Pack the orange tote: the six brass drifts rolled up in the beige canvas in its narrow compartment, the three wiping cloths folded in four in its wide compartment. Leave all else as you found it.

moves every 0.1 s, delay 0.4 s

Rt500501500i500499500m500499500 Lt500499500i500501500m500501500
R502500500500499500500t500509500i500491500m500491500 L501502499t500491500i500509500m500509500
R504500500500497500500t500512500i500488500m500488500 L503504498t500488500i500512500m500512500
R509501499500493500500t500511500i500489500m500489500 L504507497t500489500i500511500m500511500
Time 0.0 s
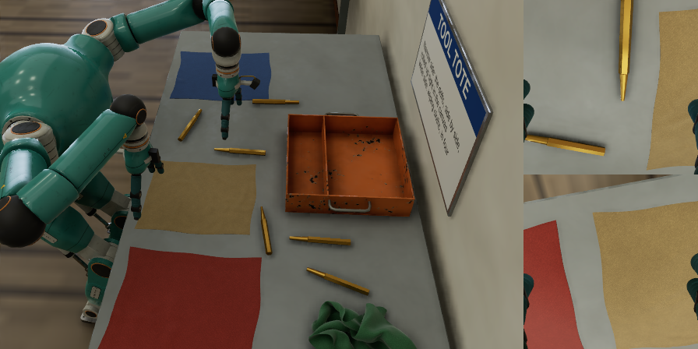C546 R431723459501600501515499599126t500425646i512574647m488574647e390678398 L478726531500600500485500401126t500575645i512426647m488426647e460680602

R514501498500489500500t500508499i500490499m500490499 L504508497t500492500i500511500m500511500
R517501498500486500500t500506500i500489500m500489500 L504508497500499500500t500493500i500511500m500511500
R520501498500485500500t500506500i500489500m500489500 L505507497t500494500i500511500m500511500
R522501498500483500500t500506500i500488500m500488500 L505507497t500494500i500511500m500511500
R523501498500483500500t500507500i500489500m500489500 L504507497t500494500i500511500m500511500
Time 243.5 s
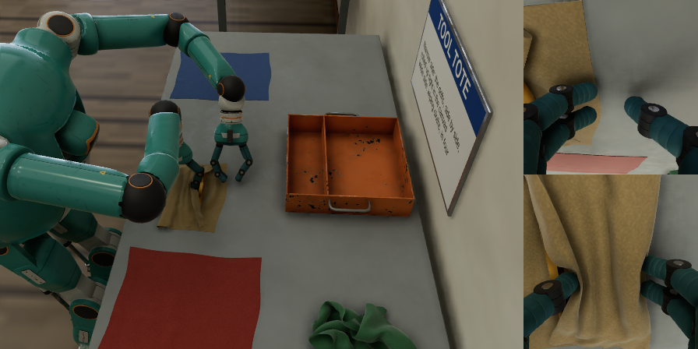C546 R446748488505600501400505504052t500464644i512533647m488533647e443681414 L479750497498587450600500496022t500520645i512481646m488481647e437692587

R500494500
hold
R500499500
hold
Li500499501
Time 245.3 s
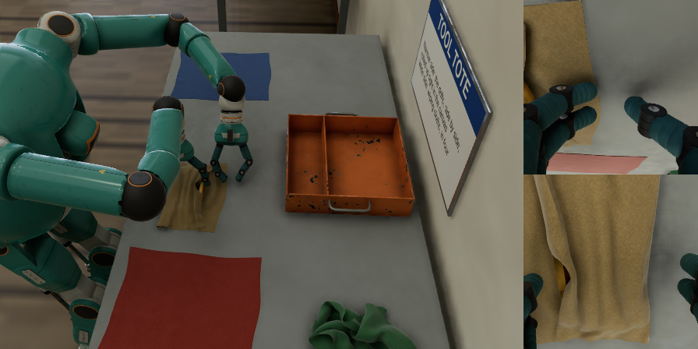C546 R447745488502600500400502504115t500433646i512565647m488566647e443679413 L479750497498587450600500496022t500520645i512481647m488481647e437692587

hold
R502500500
R502500500500500501500
hold
R501500500
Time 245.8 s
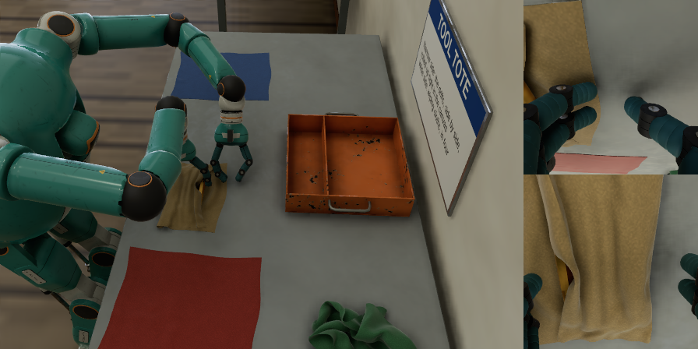C546 R448745487501600500400501504116t500433645i512565647m488566647e443679413 L479750497498587450600500496022t500520645i512481647m488481647e437692587

hold
R501500500
R501501500500500501500
R502501500
hold
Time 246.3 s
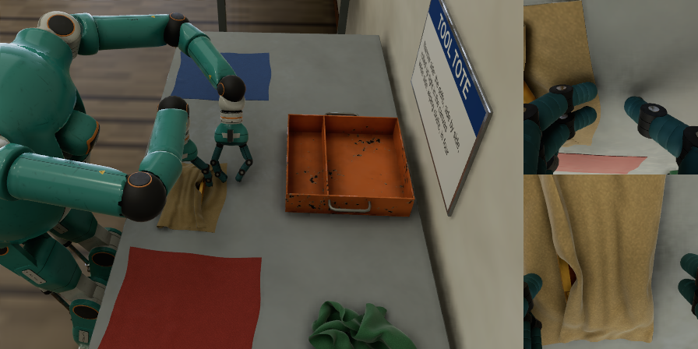C546 R448745487500600500400500504116t500433645i512565647m488566647e443679413 L479750497498587450600500496022t500520645i512481647m488481647e437692587

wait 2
R501500500500500499500t500507500i500496499m500495500
R502501500500500498500
R502502500i500496500m500495500
R501504500t500502501i500498501m500497501 Li500500502
R500505500t500513502i500489502m500489502
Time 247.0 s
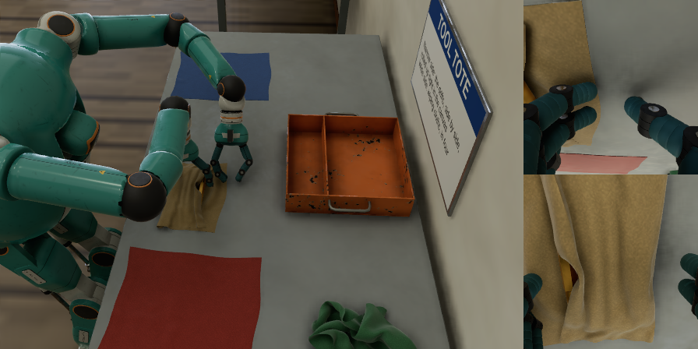C546 R449745487499600500400499504116t500433645i512565647m488566647e443679413 L479750497498587450600500496022t500520645i512481647m488481647e437692587

R500506500t500500501i500497500m500497500
R500507500t500510501i500490501m500490501 Li500500501
R501507500t500494499i500504499m500505499 L501505500
R501506499t500495498i500505499
R501506499
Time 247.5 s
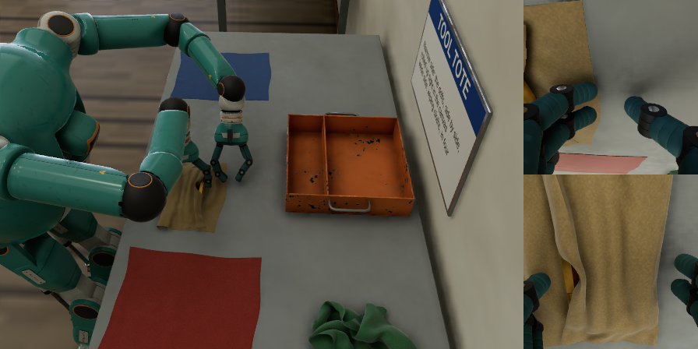C546 R449747487501600500400501504099t500442646i512559647m488558647e443680413 L479750497498587450600500496022t500520645i512481647m488481647e437692587

R500505500t500497499
R500503501 Li500500499
R501502500 Li500500499
R501502500
Li500500501
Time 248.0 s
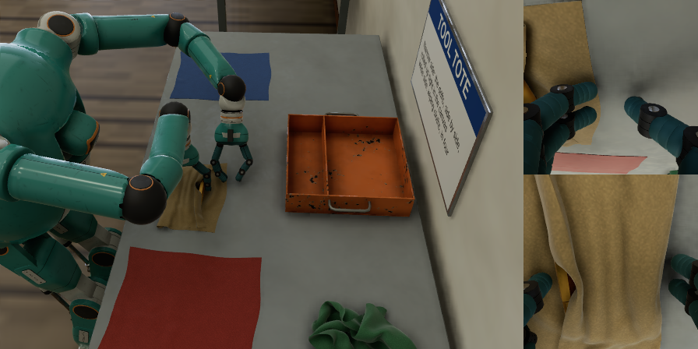C546 R449750487501600500400501504101t500440646i512558647m488558647e443682413 L479750497498587450600500496022t500520645i512481647m488481647e437692587

Li500501501
hold
hold
hold
R501500500500500501500 Li500501501
hold
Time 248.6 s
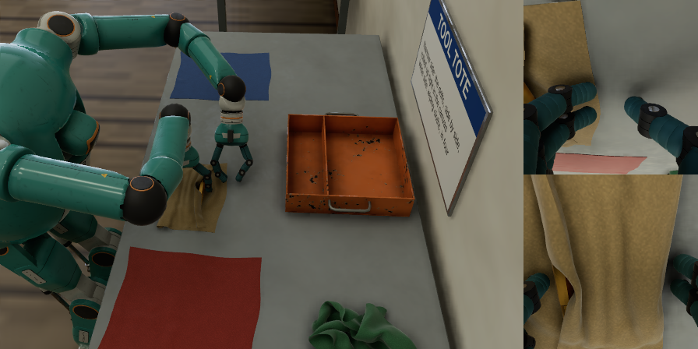C546 R449751487501600500400501504103t500439645i512559647m488559647e443683414 L479750497498586450600500496023t500520645i512480646m488481647e437692587

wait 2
Rt500510502i500496500m500496500 Li500501501
hold
Rt500510502i500496500
Rt500511501m500498500
Rm500498500
Ri500499500
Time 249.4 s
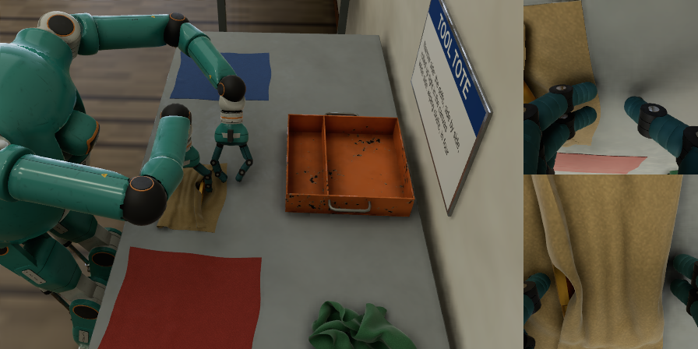C546 R449751487500600500400500504102t500440646i512559647m488559647e443683414 L479750497498586450600500496022t500520645i512481647m488481647e437692587

Li500502500
hold
hold
hold
hold
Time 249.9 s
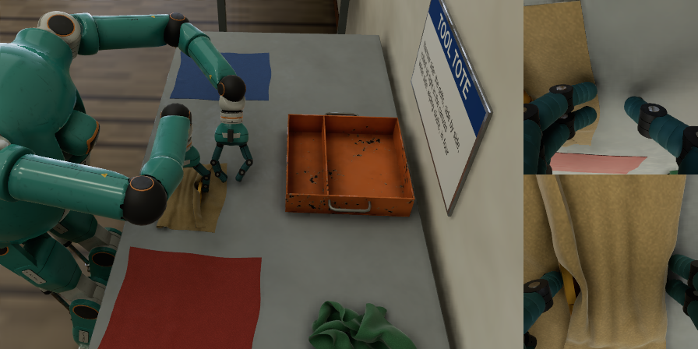C546 R449751487501600500400500504087t500450648i512555647m488555647e443683414 L479750497498586450600500496022t500520645i512481647m488481647e437692587

hold
R500500500500500502500
R501500500500500503500
R501499500500500504500
R500499500500500504500
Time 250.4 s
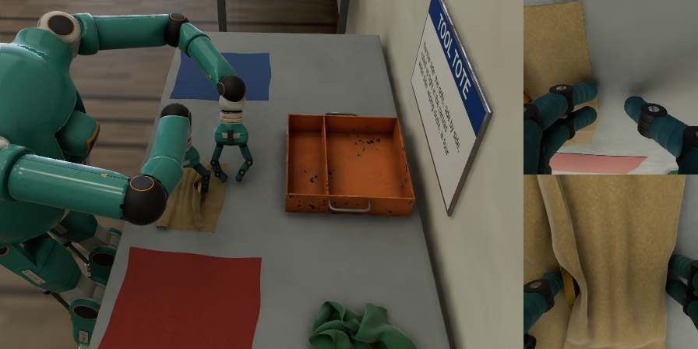C546 R449751487500600500400500504087t500451648i512555647m488555647e443683414 L479750497498586450600500496022t500520645i512481647m488481647e437692587

R501499500500500505500
R501499500500500505500
R501499500500500505500
R500499500500500505500t500505500
R501499500500500505500
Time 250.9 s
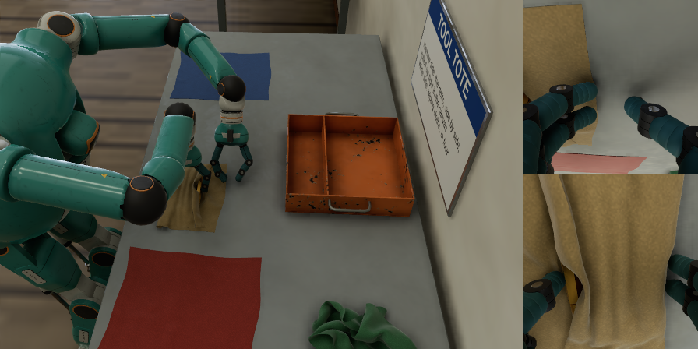C546 R449750487496600500400496504085t500452648i512555647m488554647e443683414 L479750497498586450600500496022t500520645i512481647m488481647e437692587

R501500500500500505500
R501500500501500506500
R501500499501500505500
R501500499500500505500
R501500500499500504500
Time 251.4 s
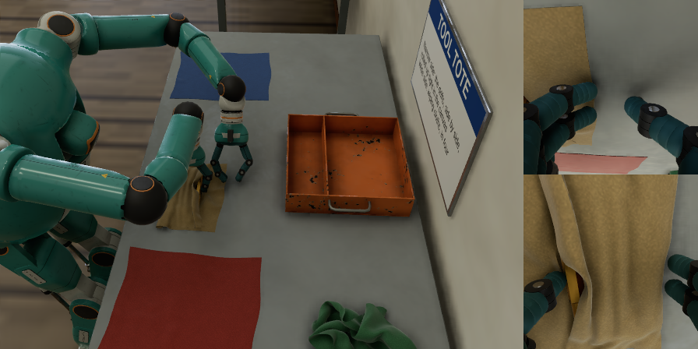C546 R450749487488599500401488504084t500453648i512555647m488554647e443683414 L479750497498586450600500496022t500520645i512481647m488481647e437692587

R500500500500500503500
R500501500500500502500
hold
hold
R500501499500500501500
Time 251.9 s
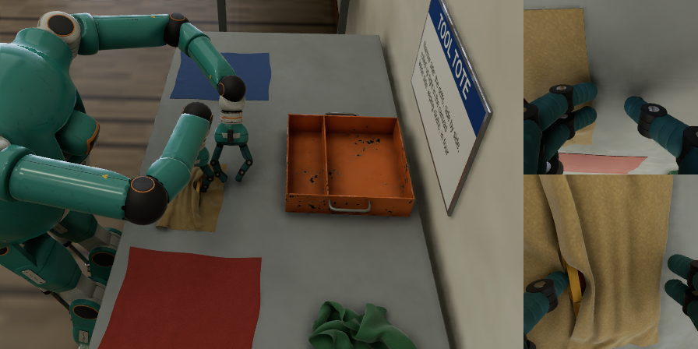C546 R450748487480598501402480504083t500455647i512555647m488554647e443684415 L479750497498586450600500496022t500520645i512481647m488481647e437692587

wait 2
Rt500498498i500504500m500505500
Rt500496498
Rt500496498i500504500m500505500
R501501500t500493498i500504500m500503500
Rt500495499
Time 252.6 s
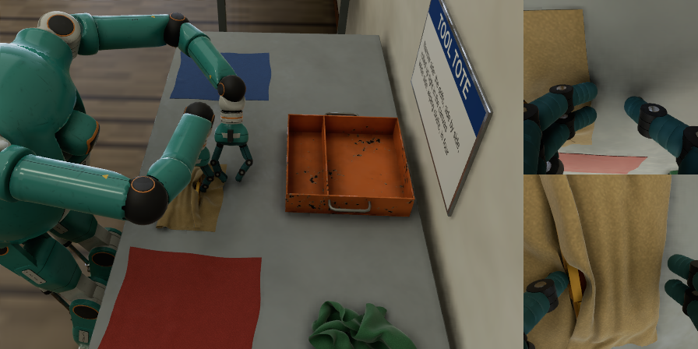C546 R450748487478598501403478504083t500455647i512555647m488554647e443684415 L479750497498586450600500496022t500520645i512481647m488481647e437692587

Rt500497500
hold
Rt500500501
hold
Rt500501500
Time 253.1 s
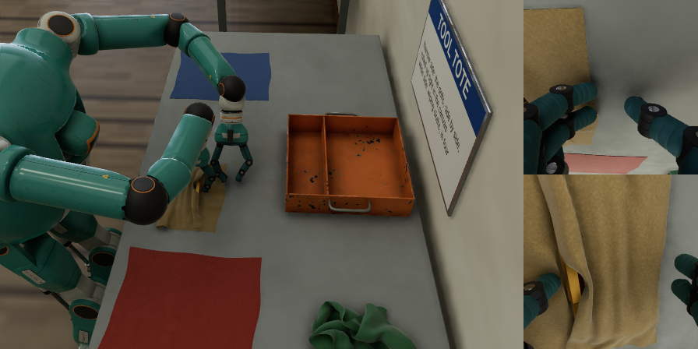C546 R450748487478597501403478504095t500448645i512561647m488560647e443684415 L479750497498586450600500496022t500520645i512481647m488481647e437692587

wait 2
R500502500500500499500
R499502500500500496500
R499503500500500494500
R500504500500500493500e500494498
R500504500499500492500
R499504500500500492500
R498504501500500493500
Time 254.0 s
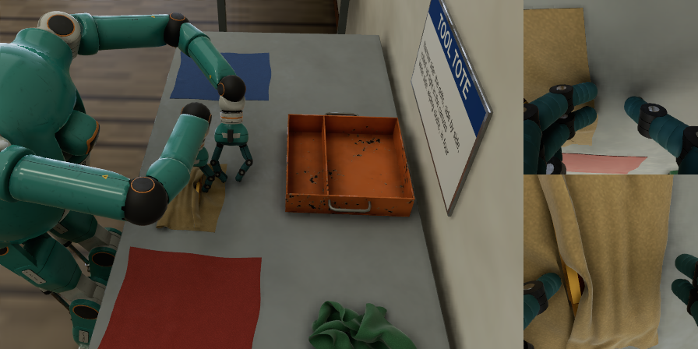C546 R450749487482598501402482504094t500449645i512561647m488560647e443684415 L479750497498586450600500496022t500520645i512481647m488481647e437692587

R499503500500500493500
R500502501500500495500
R500502500500500497500
R501501500500500498500 Li500501501
hold
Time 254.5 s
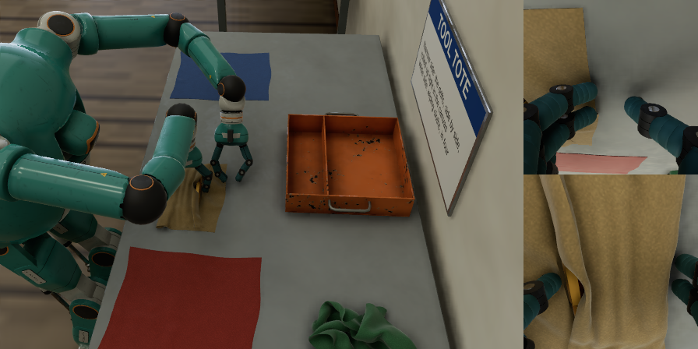C546 R449751487496600500400496504094t500449645i512561647m488560647e443682414 L479750497498586450600500496022t500520645i512481646m488481647e437692587

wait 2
Ri500489502m500488502
hold
Ri500488501
Ri500488501m500488501
Ri500488501m500488501
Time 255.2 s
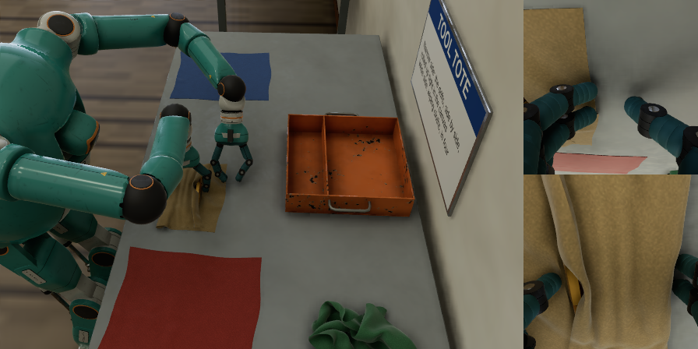C546 R449751487501600500400501504094t500449645i512561647m488560647e443682414 L479750497498586450600500496022t500520645i512481647m488481647e437692587

Rt500501500i500489500 Li500501500
R502502499t500503500i500489500m500488500
Rt500504501i500489500
Rt500505501i500489500m500489500
Rt500507501i500489500
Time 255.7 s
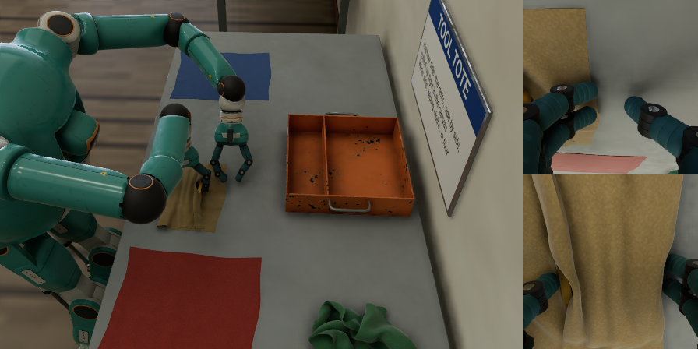C546 R449751488500600501400500504086t500448645i512551648m488551648e443682414 L479750497498586450600500496022t500520645i512481647m488481647e437692587

Rt500509501i500489500
Rt500511501i500489500m500490500
Rt500512501
R502502500499500501500t500513501m500489500
R502501500500500502500t500514500
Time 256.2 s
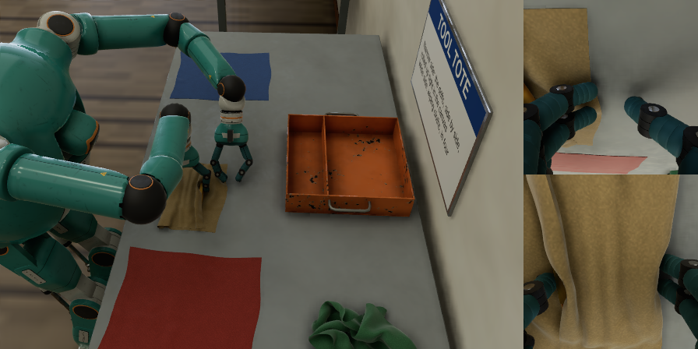C546 R449751487500600501400500504084t500446645i512547648m488548648e443682414 L479750497498586450600500496022t500520645i512481646m488481647e437692587

R502501499500500503500 Li500500501
R501501499500500503500
R501501500500500503500t500512500
R501500500500500504500t500510500
R501500500500500505500t500509500i500489500m500489500
R501500500500500505500t500507500
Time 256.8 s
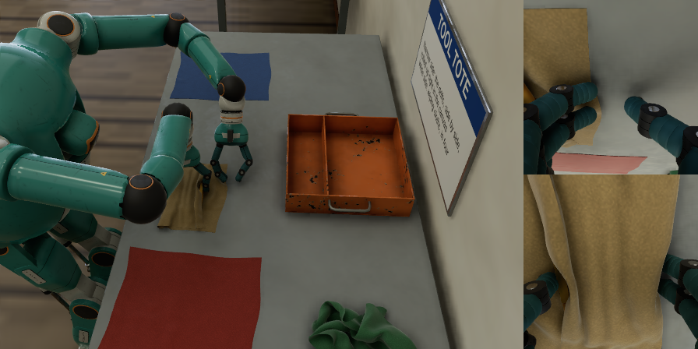C546 R449750487498600500400498504082t500448646i512547648m488547648e443682414 L479750497498586450600500496022t500520645i512481646m488481647e437692587

R501500500500500505500t500506500
R501500500500500505500t500505500m500490500
R501499500500500505500t500504500
R501499500500500505500t500503501
R501500500500500505500t500502501
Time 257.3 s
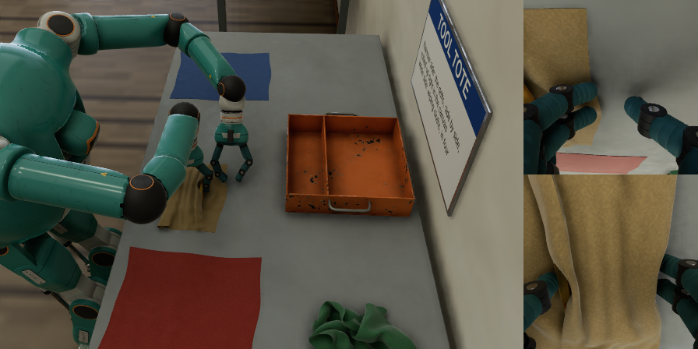C546 R450750487491600501400491504080t500448646i512545648m488545649e443682414 L479750497498586450600500496022t500520645i512481647m488481647e437692587

R501499500501500505500t500501501
R501499500500500504500
R501500499500500503500t500499500
hold
Rt500498499 Li500501500
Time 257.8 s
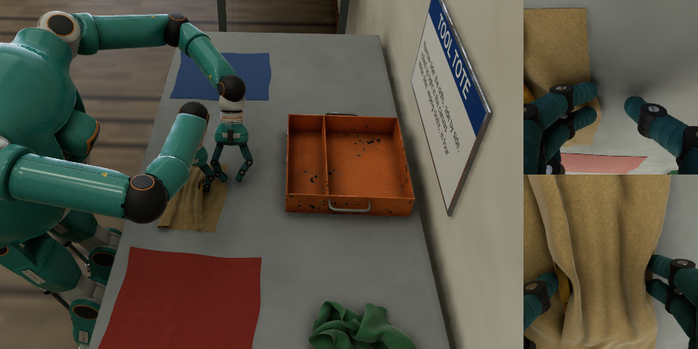C546 R450749487483598501402483504073t500447646i512538648m488538649e443683415 L479750497498586450600500496022t500520645i512481647m488481647e437692587

R500501500t500501499
hold
hold
hold
Rt500497500i500511500m500510500
Rt500495500m500511500
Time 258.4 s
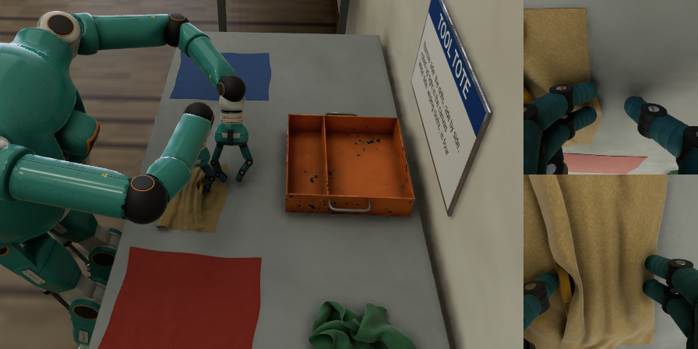C546 R450748487479598501402479504072t500446646i512536648m488535649e443684415 L479750497498586450600500496022t500520645i512481646m488481647e437692587

Ri500511500m500511500
Rt500500501i500510499m500510499 Li500501501
Rt500503500i500510498m500509498
Rt500504500i500509498m500509498
Rm500507499
hold
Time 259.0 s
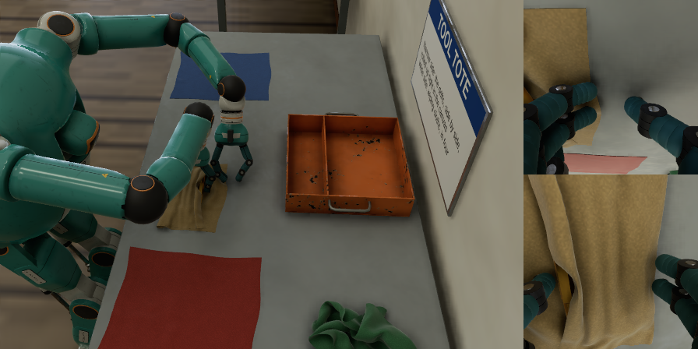C546 R450748487479598501402478504085t500444645i512546648m488545649e443684415 L479750497498586450600500496022t500520645i512481646m488481647e437692587

Rt500501500
Rt500502500
hold
Rt500503500
Rt500505500
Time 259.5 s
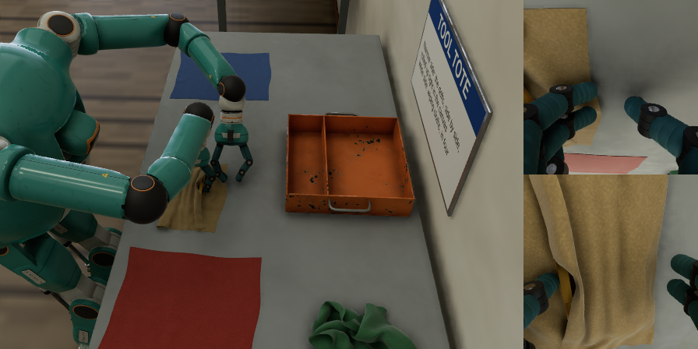C546 R450748487479598501402479504092t500447645i512557646m488556647e443684415 L479750497498586450600500496022t500520645i512481647m488481647e437692587

Rt500506500
R500501500500500498500t500507500
R499501500500500496500
R498502500500500495500t500505500
R498502500500500494500t500503500
R499502500500500494500t500501500
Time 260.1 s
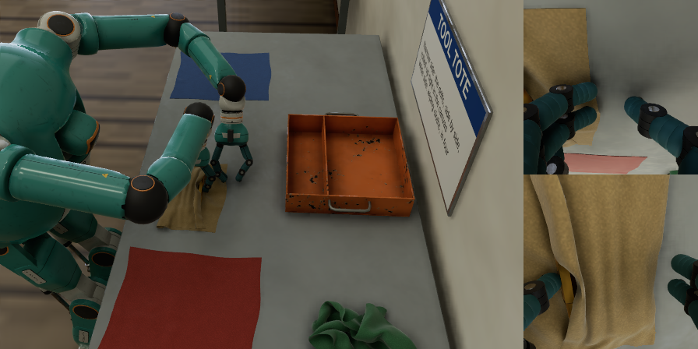C546 R450748487479598501402479504090t500450645i512557646m488557647e443684415 L479750497498586450600500496022t500520645i512481647m488481647e437692587

R499502500499500494500t500498500
R499502500499500494500t500496499
R500503500500500494500t500494499
R500503500500500494500t500495500 Li500501500
R500503500500500494500t500498501
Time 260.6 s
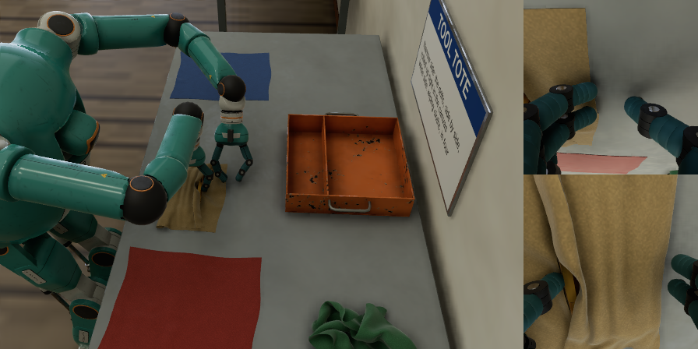C546 R450749487489599501401489504088t500452645i512557646m488557647e443683414 L479750497498586450600500496022t500520645i512481647m488481647e437692587

R500502500500500495500t500501501
R501502500500500496500
hold
hold
hold
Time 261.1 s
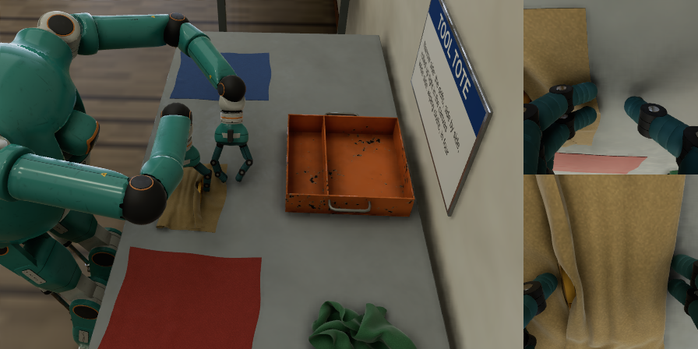C546 R449750487500600500400500504094t500446645i512557646m488557647e443682414 L479750497498586450600500496022t500520645i512481646m488481647e437692587

hold
hold
R501501500 Li500501501
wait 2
Rm500499499
Rt500510500i500491500m500501499
Rt500522500m500491500
hold
Rt500528497
Rt500528496m500491501
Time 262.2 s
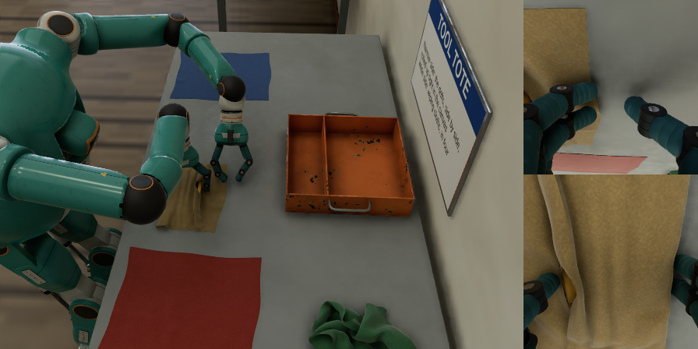C546 R449751487503600500400503504093t500448645i512558646m488558647e443682414 L479750497498586450600500496022t500520645i512481647m488481647e437692587

Rt500529495i500489501m500483500
Rt500529494i500479501m500477501
Rt500529493i500477501m500477501
Rt500530493m500479502
hold
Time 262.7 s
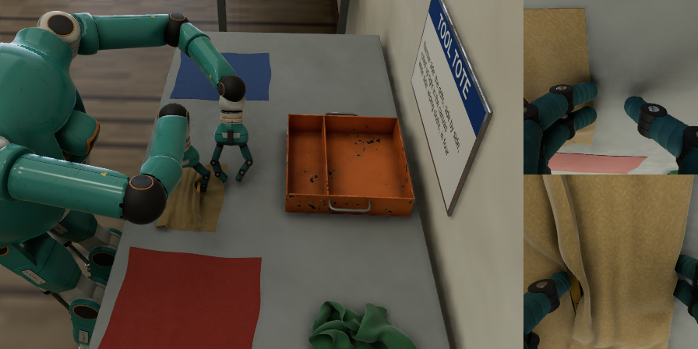C546 R450751487503600500400503504083t500458647i512558645m488559646e443682414 L479750497498586450600500496022t500520645i512481647m488481647e437692587

hold
Rt500530493
hold
Rt500518498i500486501m500486501
Rt500524498i500482501m500481501
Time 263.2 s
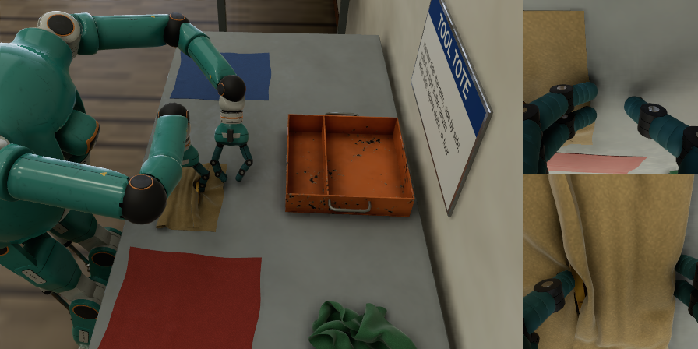C546 R450750487503600500400503504080t500461647i512558645m488559646e443682414 L479750497498586450600500496022t500520645i512481647m488481647e437692587

hold
Rm500482501
hold
hold
hold
hold
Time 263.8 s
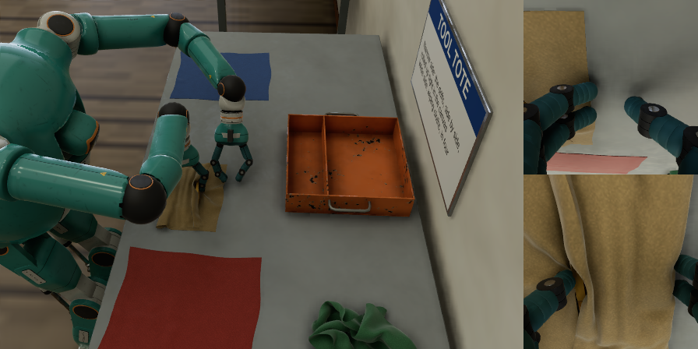C546 R450750487504600500400504504080t500462649i512558645m488559646e443682414 L479750497498586450600500496022t500520645i512481647m488481647e437692587

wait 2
R500503500
R500502500
R500501500
R500500500
R500499500
R500498500
R500498500
R499499500
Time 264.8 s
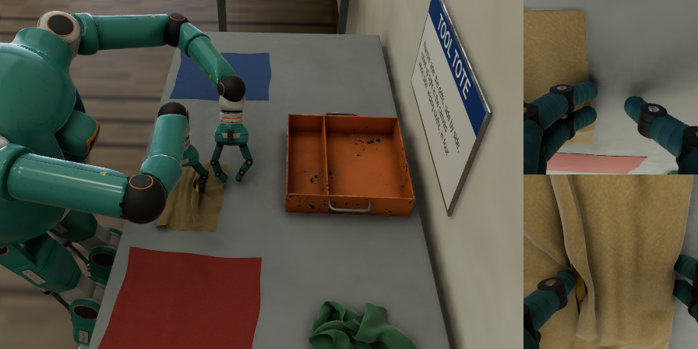C546 R450750487504600500400504504079t500462650i512558645m488559646e443681414 L479750497498586450600500496022t500520645i512481647m488481647e437692587

R499500499 Li500501500
R500501499t500518497i500487500m500487500 Li500500499
R500501499t500518497
Rt500519496
R499502499t500519496 Li500501501
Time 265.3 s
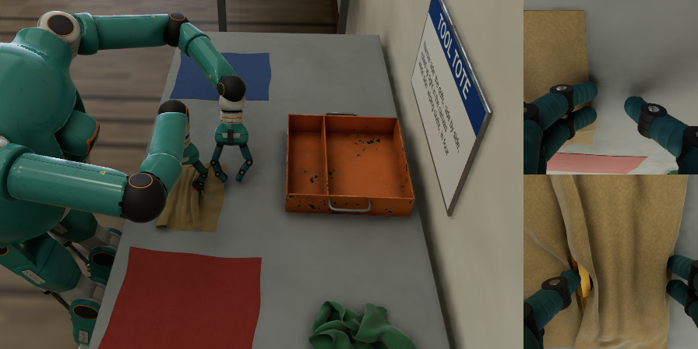C546 R450748487504600500400504504072t500465650i512554646m488555646e443680414 L479750497498586450600500496022t500520645i512481647m488481647e437692587

R498502500t500519495
R498502500t500520495
Li500501501
hold
Li500501501
